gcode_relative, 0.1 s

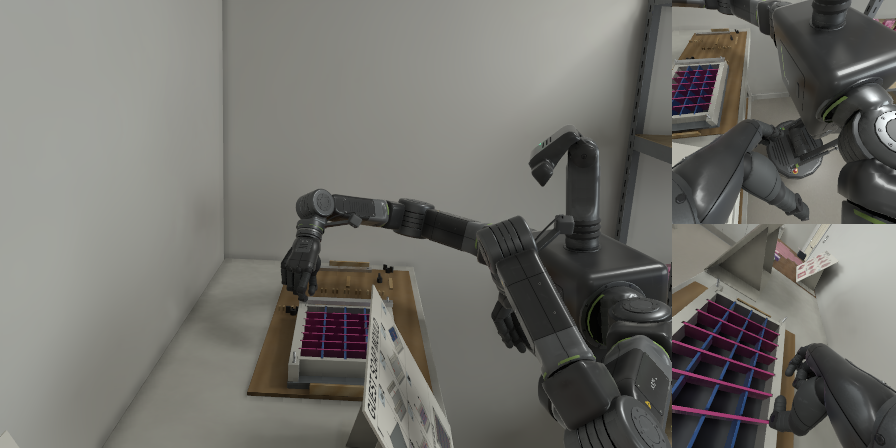R 520 -283 104, -2 6 -100, 43 90 4, 18, tips 17 24 107, 17 70 108, 7 44 74, -10 40 66, -21 39 60. L 194 201 205, -51 27 -81, 3 95 30, 96, tips 15 12 123, 21 -106 124, 4 -106 125, -13 -107 122, -28 -104 102. Base. Camera 730 1139 659, -18 -95 -25, -98 18 4

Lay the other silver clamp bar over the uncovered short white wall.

T1 G91 G1 X-1.7 Y-13.2 Z0.4 A0.2 B0.1 C-4.2 S18.4
